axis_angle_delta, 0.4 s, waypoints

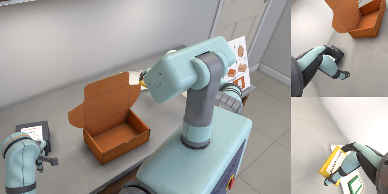R 489 -469 896, 1 -1 -100, 100 7 1, 81, tips 12 -15 101, 19 92 102, 4 92 105. L 441 176 951, 0 0 -100, -71 70 0, 50, tips 12 -8 104, 18 -71 105, 4 -71 105. Base. Camera -72 421 1669, 42 -65 -63, -79 -61 10

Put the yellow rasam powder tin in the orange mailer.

right position: -6.0 2.0 0.6; rotation: 0.03 0.03 1.00 17.6; thumb: -0.2 2.1 0.4; index: -0.1 -1.9 0.4; middle: 0.0 -1.8 0.2
left position: 0.0 0.0 0.0; rotation: -0.01 -0.07 -1.00 0.5; gripper: 5.0; thumb: 0.0 0.0 0.0; index: 0.0 0.0 0.0; middle: 0.0 -0.1 0.0
base: 0.0 0.0 0.0
